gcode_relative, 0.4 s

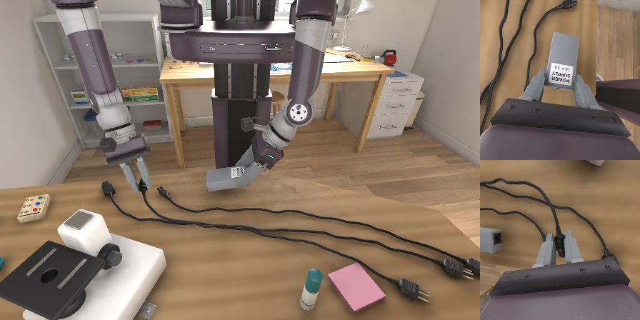R 382 -278 62, 27 25 -93, 30 -94 -16, 21. L 347 -20 69, -3 -58 -82, -100 -2 5, 53. Camera 899 -55 496, -82 4 -57, 4 100 1

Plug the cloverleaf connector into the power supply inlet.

T1 G91 G1 X13.6 Y20.3 Z11.5 A8.6 B6.8 C-20.4 S0.0
T2 G91 G1 X-7.2 Y-15.2 Z39.5 A14.8 B-3.0 C3.9 S43.4
